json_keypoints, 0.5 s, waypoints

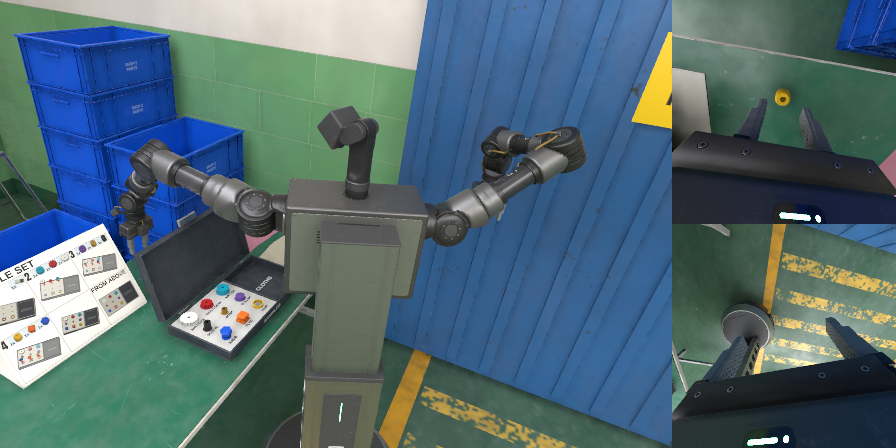R 375 -492 1127, 0 0 -100, -1 -100 0, 110. L 419 744 882, 3 6 -100, 86 -51 0, 47. Base. Camera -997 122 1845, 87 -6 -50, -3 -100 8
{"right": {"points": [374.9, -492.3, 1246.9, 375.0, -426.9, 1127.2, 374.1, -556.9, 1126.7]}, "left": {"points": [414.7, 736.8, 1001.8, 447.5, 727.2, 882.0, 390.0, 761.1, 882.2]}, "base": [0.0, 0.0, 0.000]}

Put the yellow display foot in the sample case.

{"right": {"points": [374.3, -492.0, 1190.1, 374.5, -426.5, 1070.3, 373.5, -556.5, 1069.9]}, "left": {"points": [414.4, 736.9, 944.3, 447.3, 727.3, 824.5, 389.7, 761.2, 824.6]}, "base": [0.1, 0.0, 0.000]}
